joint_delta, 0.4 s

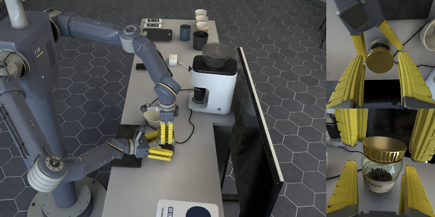R joints 66 46 -104 108 -24 -50 -55, 679 -153 55, 88 44 -19, 45 -89 0, 109. L joints 94 -11 -106 50 -105 95 -138, 669 -156 122, 0 -1 -100, -20 98 -1, 85. Camera 803 -1148 1090, -11 76 -64, 99 16 2

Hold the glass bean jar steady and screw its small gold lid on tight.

R500507499510499500498501 L505500501501502503497499
